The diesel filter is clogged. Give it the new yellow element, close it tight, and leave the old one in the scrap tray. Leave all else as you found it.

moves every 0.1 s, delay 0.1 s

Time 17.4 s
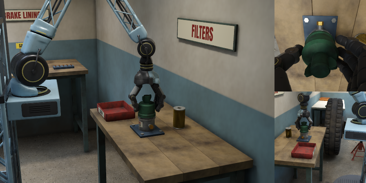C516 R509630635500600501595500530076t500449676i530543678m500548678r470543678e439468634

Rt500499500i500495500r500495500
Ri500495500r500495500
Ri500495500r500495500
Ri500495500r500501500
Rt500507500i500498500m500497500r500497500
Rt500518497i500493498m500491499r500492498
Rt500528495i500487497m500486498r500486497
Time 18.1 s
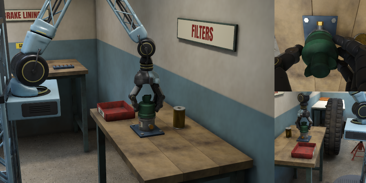C516 R509630635500600501595500530077t500449676i530536678m500549678r470538678e439468634

Rt500527494i500486496m500485498r500485496
R500499500499491500500t500528494i500484497m500484498r500483497
R500498500499478500500t500528494
R500498500500464500500m500484498
R500497500500454500500e502498485
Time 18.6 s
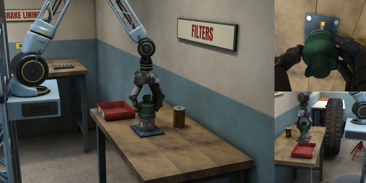C516 R509630635500600500587500549072t500452676i530534678m500547678r470536678e439468633

R500497500500449500500
R501497500500448500500
R501497500500447500500
R501497500499447500500
R501497500499451500500
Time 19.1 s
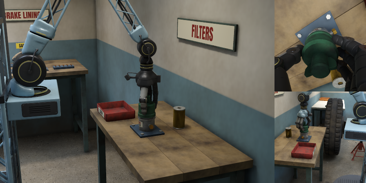C516 R509630634499600501515499599072t500452676i530534678m500547678r470536678e440467624

R501496500500459500500
R500497500500471500500
R500498500500485500500
hold
hold
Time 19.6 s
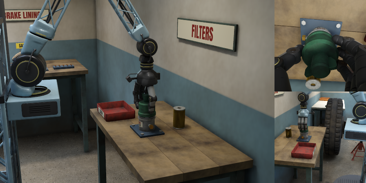C516 R509629635499600500463500593072t500452676i530534678m500547678r470536678e441467618

R500485500
R500470500
R500455500
R500451501
R502454506500501500500
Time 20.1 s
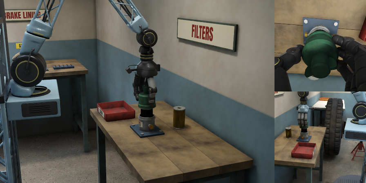C516 R509616635500600500463500593072t500452676i530534678m500547678r470536678e434463616

R504463514500502500500
R508477530500503500500e495499511
R512491544500503501500
R514506552500503500500
R514518551500504500500
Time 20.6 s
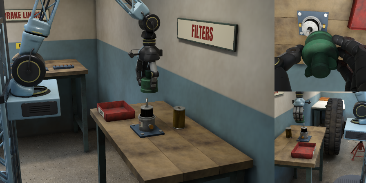C516 R513604648499600500467500594072t500452676i530534678m500547678r470536678e427460619

R512530546500504500500
R510539540500504500500
R508548531501504500500
R506552523501504499500
R504555514501503499500
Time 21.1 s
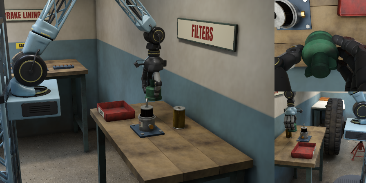C516 R519622669499600500474500596072t500452676i530534678m500547678r470536678e443470631

R502555508501503499500
R501549503
R500541501e521521515
R500527500e513515511
R499516500500501500500e508509506
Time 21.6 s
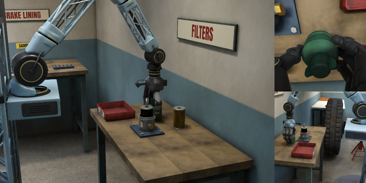C516 R520647672499600500477500597072t500452676i530534678m500547678r470536678e459483641

R500506498
hold
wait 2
Rt500515498i500492498m500492499r500492498
Rt500499500i500499500m500499500r500499500
Ri500501500m500501500r500501500
